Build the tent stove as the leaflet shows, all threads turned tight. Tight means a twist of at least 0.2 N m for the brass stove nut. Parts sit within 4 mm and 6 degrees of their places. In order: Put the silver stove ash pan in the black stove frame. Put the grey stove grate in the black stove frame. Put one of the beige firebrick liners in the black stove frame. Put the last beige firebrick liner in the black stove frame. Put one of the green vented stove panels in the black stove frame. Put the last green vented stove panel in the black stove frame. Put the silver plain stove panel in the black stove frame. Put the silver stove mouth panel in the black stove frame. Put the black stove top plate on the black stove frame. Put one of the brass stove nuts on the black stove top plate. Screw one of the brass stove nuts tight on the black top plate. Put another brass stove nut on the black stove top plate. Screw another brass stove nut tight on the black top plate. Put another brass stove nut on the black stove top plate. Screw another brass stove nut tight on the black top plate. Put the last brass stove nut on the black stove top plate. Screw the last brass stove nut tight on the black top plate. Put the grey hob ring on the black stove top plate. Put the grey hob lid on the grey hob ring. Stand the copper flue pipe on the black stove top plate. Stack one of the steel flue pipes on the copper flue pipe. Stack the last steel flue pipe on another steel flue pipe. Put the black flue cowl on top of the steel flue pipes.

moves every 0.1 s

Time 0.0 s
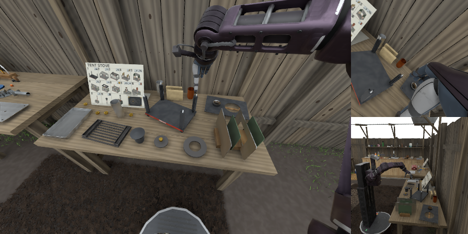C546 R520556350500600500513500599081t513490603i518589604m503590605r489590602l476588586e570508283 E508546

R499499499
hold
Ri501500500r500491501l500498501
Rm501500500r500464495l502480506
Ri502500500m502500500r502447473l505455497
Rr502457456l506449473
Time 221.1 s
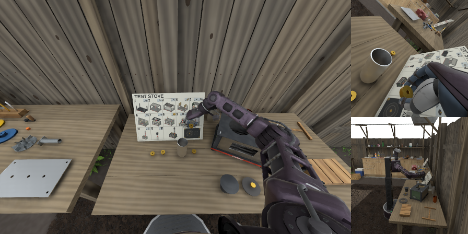C546 R522624353499600500400499500018t513524604i518556606m503554605r490550602l477552592e580581300 E488546

hold
hold
hold
hold
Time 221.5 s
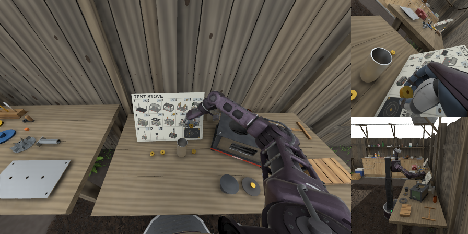C546 R522625352500600500400500500018t512524604i518556606m503554604r490550602l477552592e581581299 E488546

hold
hold
R504490497e507492499
R511480494e515484496
R527473487e526480488
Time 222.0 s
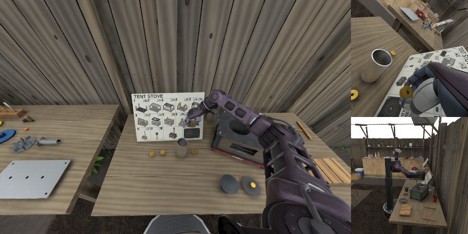C546 R524622352500600500400500500018t512524604i518556606m503554604r490550602l477552592e583578299 E488546

R542473480e536475478
R554478476t503512497i499490497e541474469
R558483474t503513496i499489497m500497499
R553490476t503515496i499488497
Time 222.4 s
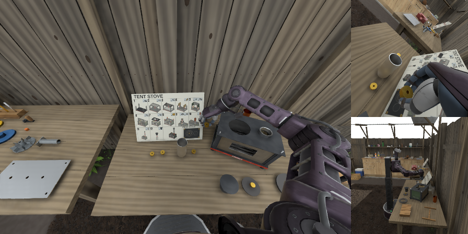C546 R543613344499600501400499500018t513524604i518556606m503554604r490550602l477552592e597568288 E488546

R545494479t502516495i499488496
R531500485
R519504491t501510498i500490498m501498500
R508505496t501509498i500491498
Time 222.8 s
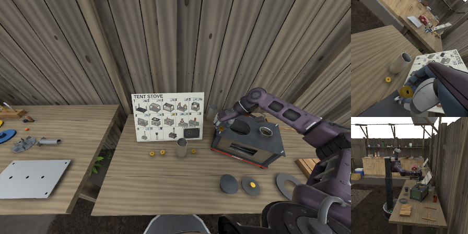C546 R556612338499600500400499500018t513525604i517556605m503554604r490550602l477552592e604565279 E488546

hold
R499500499500500499500t501508498i499493498m500499499
Rt501506498i499494498m500500499
Rt501505499
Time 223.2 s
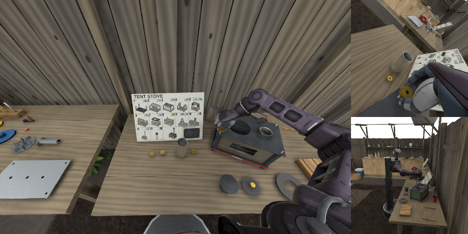C546 R558613337500600500400500500019t513523604i517556606m504554604r490550602l477552592e605565279 E488546

hold
R499501500t501510498i500492498m500499500
R498503500t501513497i500492498m500498500
R498505500
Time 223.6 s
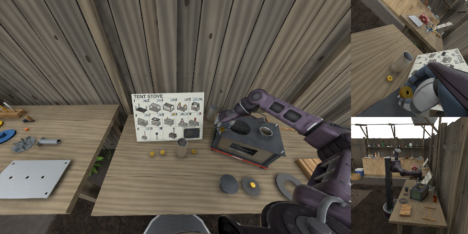C546 R558613337500600500400500500019t513524605i518556606m504554605r490550602l477552592e604565279 E488546

R498504500t502511497r500499500l500499500
R499504500t502509498
R499503500t502508498i500493498
R499504499t501507498m500499499
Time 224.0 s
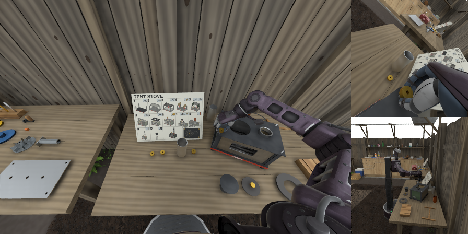C546 R557615338500600500400500500018t513524605i518556606m504554605r490549602l477551592e604566279 E488546

R499505499i499494498
R500505499
R500503500t502509498i499492498
R499502499t502511498i500490498m500498500
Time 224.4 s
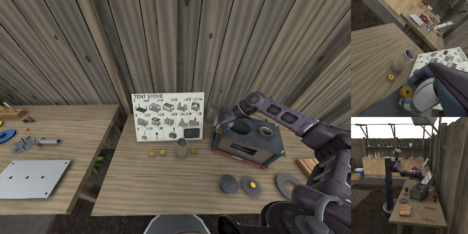C546 R557617338500600500400500500019t513524604i517556605m504554604r490549602l477551592e604566279 E488546

R499501499t502512497m500497499
hold
Rt501509497i499492497m500498499
Rt501507498i499493498
Rt501505499i500494499m500499500
R501500499t501502500i500498500
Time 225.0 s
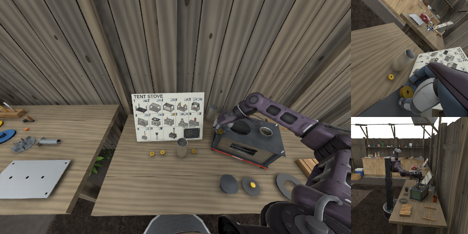C546 R557617337500600500400500500019t512524604i518556606m503555605r490549602l477551592e604566279 E488546

R503501500t500499500i500501500m500501500r500501500l500501500
R505502504t500497500i500503500m500503500r500503500l500503500
R506502510l500503500
R501501514
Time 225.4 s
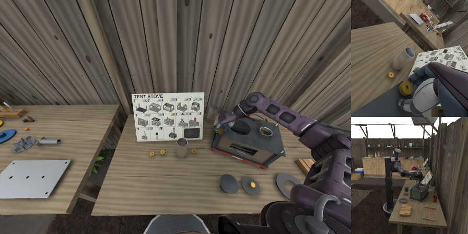C546 R559618339500600500400500500026t512522605i518563606m503557605r490551602l477553592e604567280 E488546

R493499514m500499500r500501500l500501500
R492499510i500495499
R494499503r500506500l500507500
R493499493m500501500l500506500
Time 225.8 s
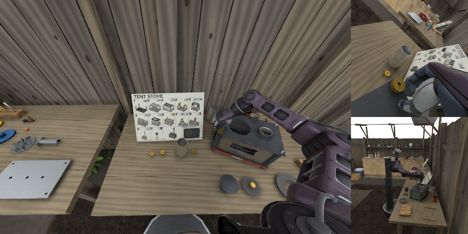C546 R557618343500600500400500500024t512521605i518559606m503557605r490555602l476557592e601569284 E488546

R489499483i500499500
R490500472
R495499465
R502499464t506504500
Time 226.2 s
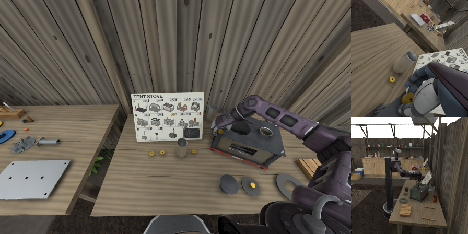C546 R554618333500600500400500500029t510516605i518558606m503558605r490558602l476560592e604566277 E488546

R508499471t506508499
R513500490
R515500509t500501500
R510500526
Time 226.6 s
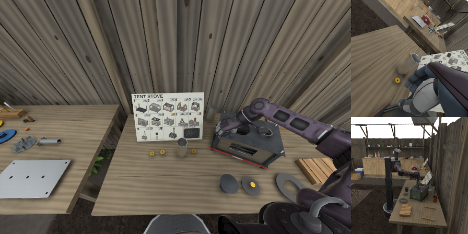C546 R559618331500600500400500499024t513522604i518558606m503558605r490562603l477560592e608563273 E488546

R503500535
R496500536r499493499e482511528
R491501529m500493499
R487500511i499495499r500499500
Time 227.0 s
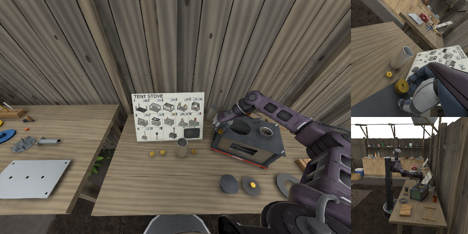C546 R558618342500600500400500500025t513521605i518559606m503558605r489558602l477560592e602568282 E488546

R485499491i499497499m500499500
R489498473
R495499464
R502499464
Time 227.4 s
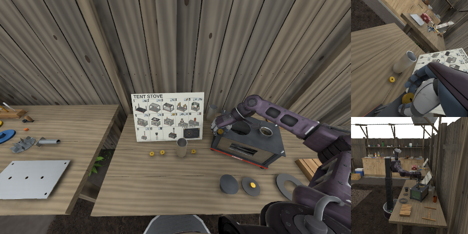C546 R555618335500600500400500500030t508514605i517557605m503557605r490558602l477560592e605566277 E488546

R508499471t506508499
R513499491t502502499
R514500509
R510500526t499499500
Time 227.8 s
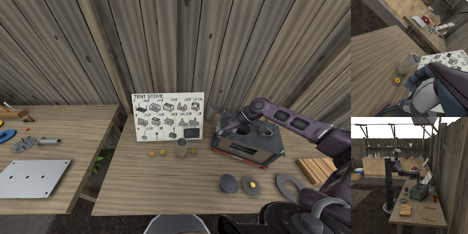C546 R559618331500600500400500499023t513521604i517557605m503557605r490562603l477560592e608563273 E488546

R504500535
R497500536
R491501529r500496499
R487501511m500496499r500499500
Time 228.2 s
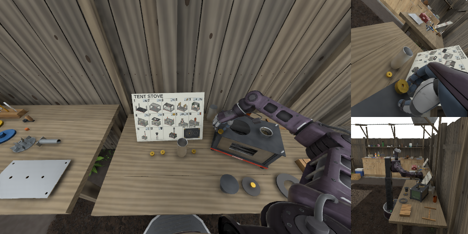C546 R558618342500600500400500500025t513521604i518559605m503558605r490558602l477560592e602568282 E488546

R485500491i500497500m500499500
R488498473r500501500
R495498464
R502499464t505505500
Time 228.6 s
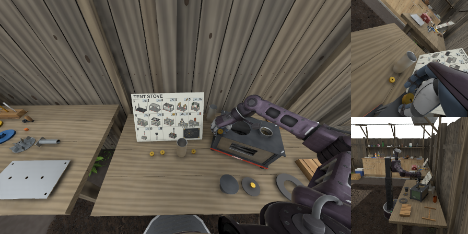C546 R554618334500600500400500500031t508514605i518557605m503557605r490558602l477560592e605566277 E488546

R508499472t506509500i500501500
R513499491t502503500
R515500509
R510500526t499499500
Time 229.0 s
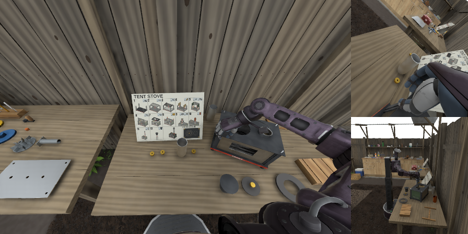C546 R559618331500600500400500500023t513522604i518558605m503557605r490562603l477560592e608563273 E488546

R503500535e484512526
R496501536r499493499e482511528
R491501529r500495499
R487501510i499494499r500499500
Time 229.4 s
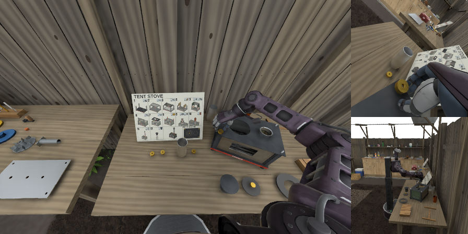C546 R558618341500600500400500500025t513521604i518560606m503558605r490558602l477560592e602568282 E488546

R485499491
R489499473i500499500
R494499465
R497499471t506504500
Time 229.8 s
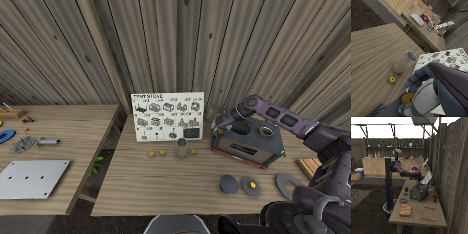C546 R554618333500600500400500500028t510517605i518557605m503557605r490558602l477560592e605566278 E488546

Rt506508500
Rt502503500
R499500500t500501500
hold
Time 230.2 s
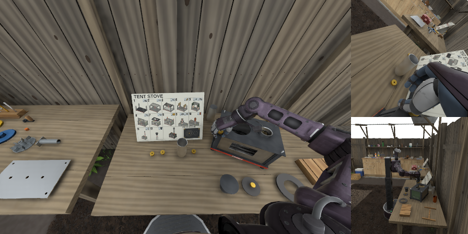C546 R554618331500600500400500500023t513521605i518557605m503557605r490558602l477560592e606565276 E488546

hold
R505499492
R511499487
R515500495
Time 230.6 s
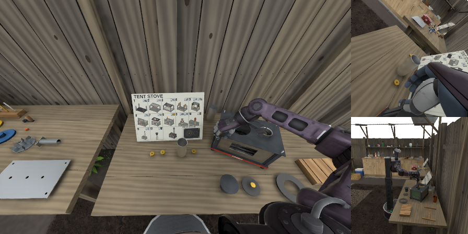C546 R556618329500600500400500500023t513522605i518557605m503557605r490558602l477560592e608563273 E488546

R514500510
R508500526
R502499536
R496500535r499493499
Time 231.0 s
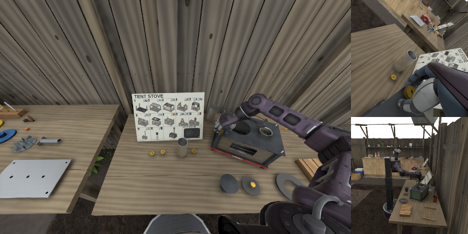C546 R560618338500600500400500499028t513521605i518561606m504562607r490559602l477560592e606566278 E488546

R491501527
R487501508
R485500489
R489498472
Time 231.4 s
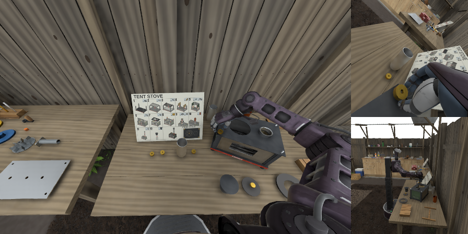C546 R555618339500600500400500500026t510519605i518558605m503557605r489558602l477560592e602568282 E488546

R495498464
R503499464
R508499473t506508499
R513499493t501502500
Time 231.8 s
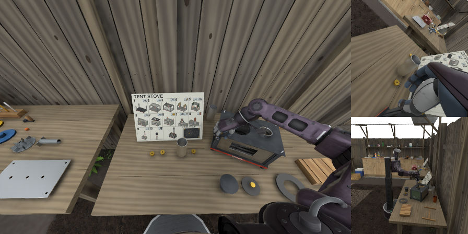C546 R557618328500600501400500500023t513521604i518558605m503557605r489558602l477560592e608564273 E488546

R514500511
R509500527
R503500536e484511526
R496501535
